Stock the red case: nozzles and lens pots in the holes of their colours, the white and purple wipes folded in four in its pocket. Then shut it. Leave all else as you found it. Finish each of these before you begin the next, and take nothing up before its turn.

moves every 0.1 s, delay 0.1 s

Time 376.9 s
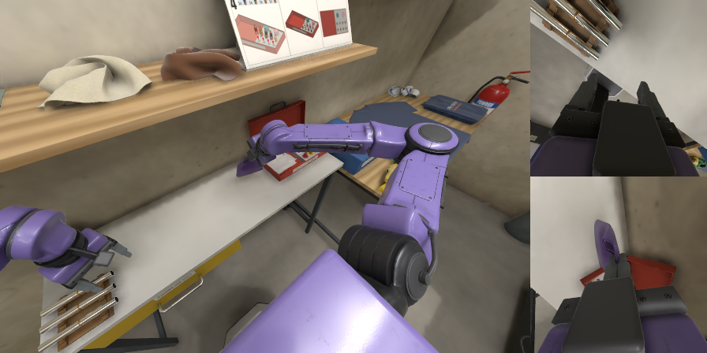C549 R484613376460577549452436560005e587563327 L401623277500600500536500593074e381545199 E462548

R528500534498500497500
R528500534498500498500
R528500535498501498500
R529502534498501498500
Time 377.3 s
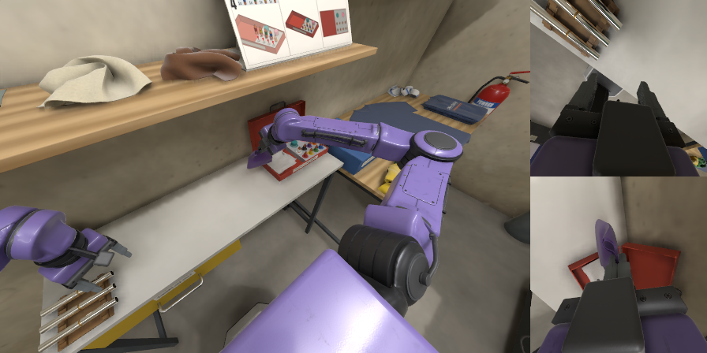C549 R494613388462580547450440562005e590567325 L401623277500600500536500593074e381545199 E462548

R529503533498500498500
R529505532498500499500
R529506532498500499500
R528506530
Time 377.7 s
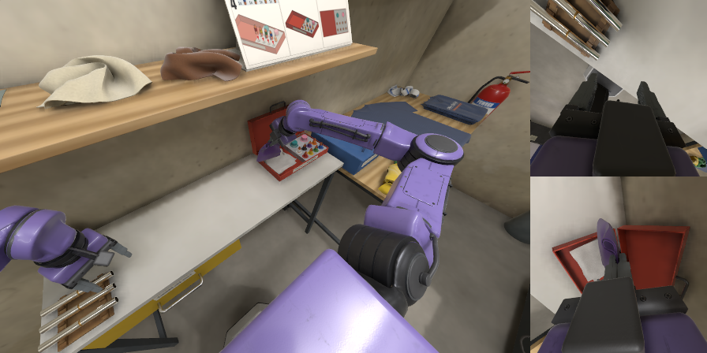C549 R505615400464582545449442564005e591568324 L401623277500600500536500593074e381545199 E462548

R526506527499500498500
R521504520
R515503514
R508501507
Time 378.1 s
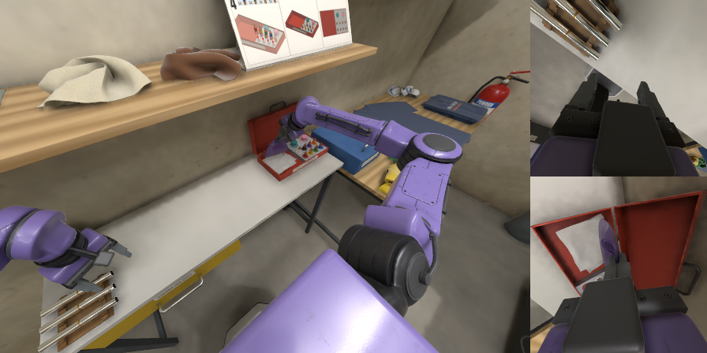C549 R513617409465583543448444564005e591568325 L401623277500600500536500593074e381545199 E462548

R503501503
hold
hold
hold
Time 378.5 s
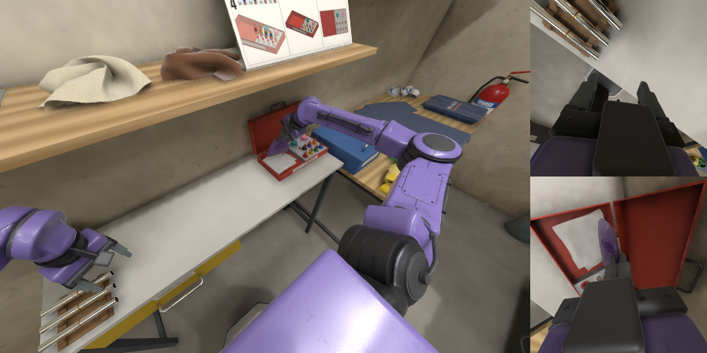C549 R515617410465583544448444564005e591568325 L401623277500600500536500593074e381545199 E462548

hold
hold
hold
R498501503
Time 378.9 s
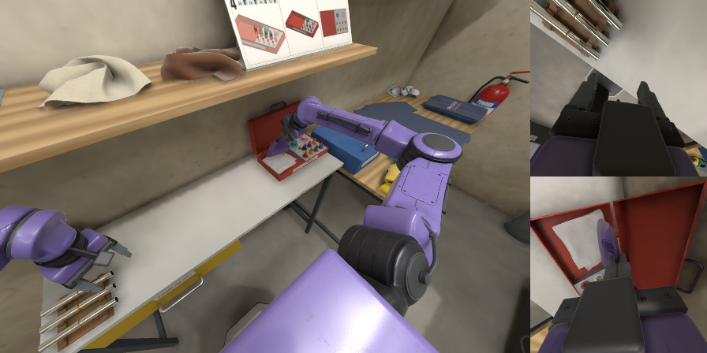C549 R515617410465583544448444564005e591568325 L401623277500600500536500593074e381545199 E462548

R495503506
R491506510500500501500
R489509512
R491513510502500502500
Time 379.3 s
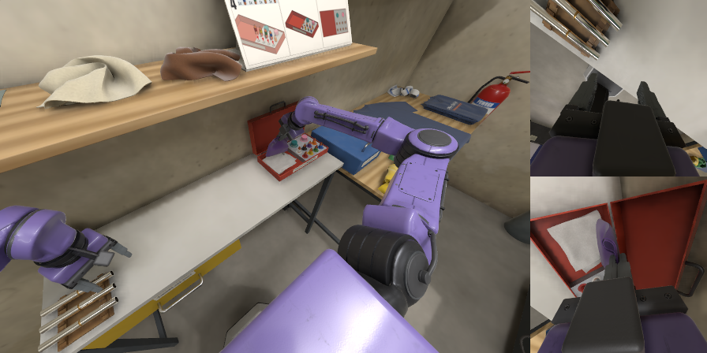C549 R512618413465583544448444564005e589566326 L401623277500600500536500593074e381545199 E462548

R495515507503500502500
R500516499504500503500
R505515494504500503500
R508514489504500503500
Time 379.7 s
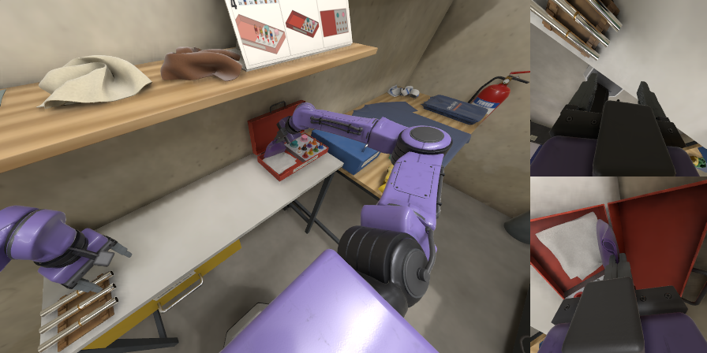C549 R511624415462580546450440563005e586565328 L401623277500600500536500593074e381545199 E462548

R510512488504500503500
R510511487503500503500
R510511487503500503500
R510512488
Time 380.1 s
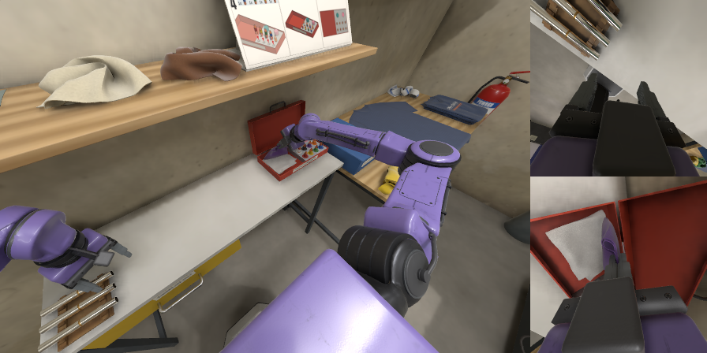C549 R514628410460577550452436560005e593572323 L401623277500600500536500593074e381545199 E462548

R509514488
R509515488501500501500
R509515488
R509515488
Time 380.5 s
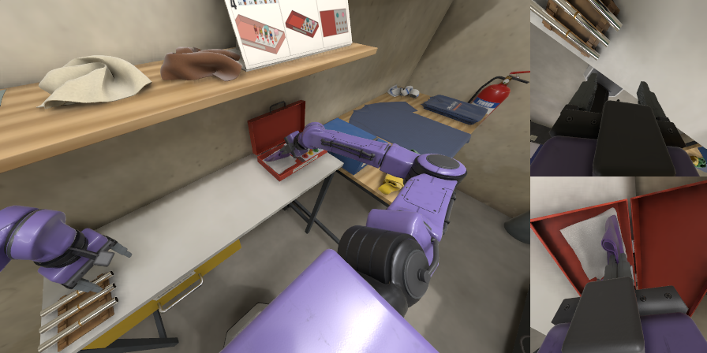C549 R518633406458575551453434559005e597578319 L401623277500600500536500593074e381545199 E462548

R508515489
R508517490e506505492
R507518491499500499500e504503494
R506518492e502501497
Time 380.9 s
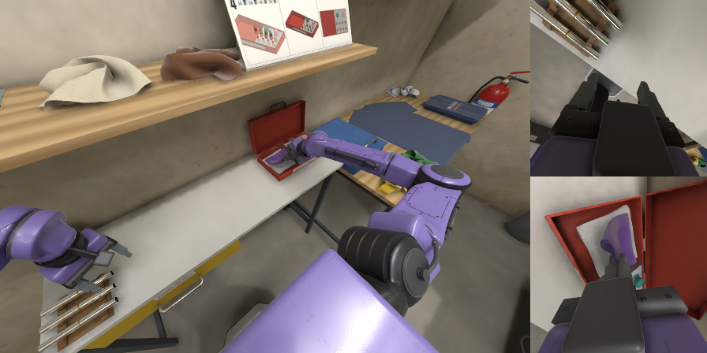C549 R521639402458575551453434558005e600582315 L401623277500600500536500593074e381545199 E462548

R504516494498500499500e501502498
R503514495498500499500
R503509497
R502505498
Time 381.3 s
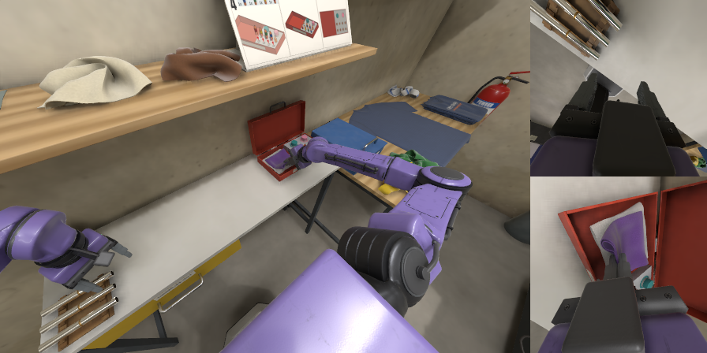C549 R522645400459576550453435560005e601583314 L401623277500600500536500593074e381545199 E462548

R501502499500500499500
hold
hold
hold
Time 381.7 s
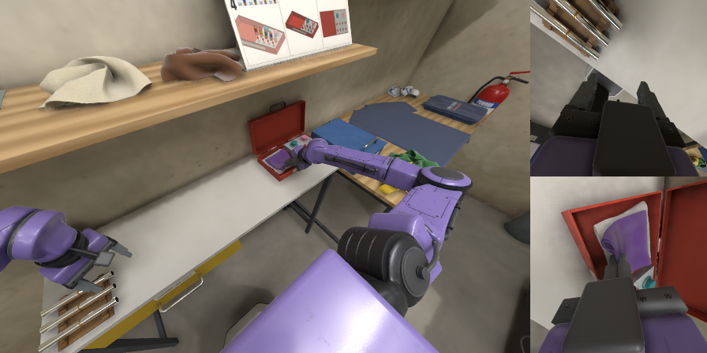C549 R523646400460577550452436560005e601583314 L401623277500600500536500593074e381545199 E462548

R499503501
R498505503500500500519
R496502505
R495497506
R496495505
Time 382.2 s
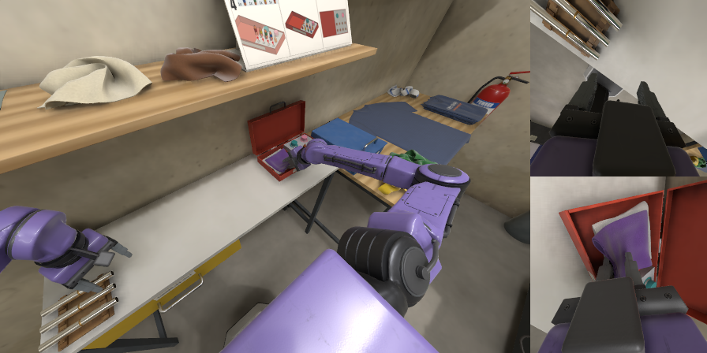C549 R522647401460577550452436560024e600582315 L401623277500600500536500593074e381545199 E462548

R498496502
R501496498
R503494496
R506490493
